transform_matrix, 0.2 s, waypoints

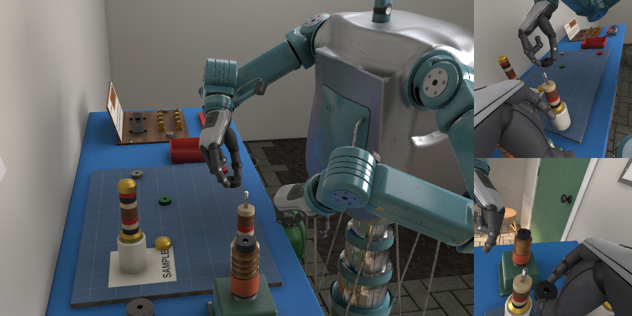R 436 90 216, -25 34 -91, 82 58 0, 16, tips 15 25 124, 16 67 125, 6 45 63. L 366 261 187, -34 -25 -91, -59 81 0, 34, tips 15 -12 124, 15 -80 126, 7 -43 74. Base. Camera 784 953 696, -35 -84 -42, -93 38 1
right matrix: -0.524 0.815 -0.246 0.436 0.739 0.579 0.344 0.090 0.423 -0.001 -0.906 0.216; gripper: 0.016; thumb: 0.015 0.025 0.124; index: 0.016 0.067 0.125; middle: 0.006 0.045 0.063
left matrix: -0.733 -0.590 -0.339 0.366 -0.536 0.807 -0.248 0.261 0.420 0.000 -0.908 0.187; gripper: 0.034; thumb: 0.015 -0.012 0.124; index: 0.015 -0.080 0.126; middle: 0.007 -0.043 0.074
base: 0.000 0.000 0.000

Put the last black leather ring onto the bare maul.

right matrix: -0.530 0.809 -0.252 0.438 0.733 0.587 0.344 0.116 0.426 -0.002 -0.905 0.229; gripper: 0.000; thumb: 0.016 0.041 0.120; index: 0.018 0.051 0.121; middle: 0.006 0.044 0.063
left matrix: -0.732 -0.591 -0.339 0.366 -0.536 0.807 -0.249 0.261 0.421 -0.001 -0.907 0.187; index: 0.015 -0.080 0.125
